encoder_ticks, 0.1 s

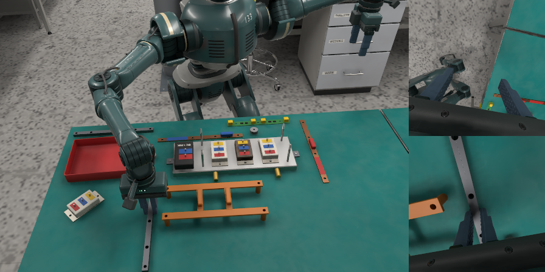R joints 89 54 -87 59 -91 91 27, 552 -457 15, 0 1 -100, -37 -93 -1, 13. L joints 131 71 -100 109 114 -111 110, 362 339 207, 0 -3 -100, 92 -38 1, 80. Torso joints 244. Base. Camera 1143 -520 780, -69 27 -67, 40 92 -4
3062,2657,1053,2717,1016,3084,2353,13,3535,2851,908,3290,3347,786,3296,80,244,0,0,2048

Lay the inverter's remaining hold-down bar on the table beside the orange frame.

3057,2658,1053,2720,1015,3077,2352,6,3534,2850,907,3289,3346,787,3296,80,244,0,0,2048
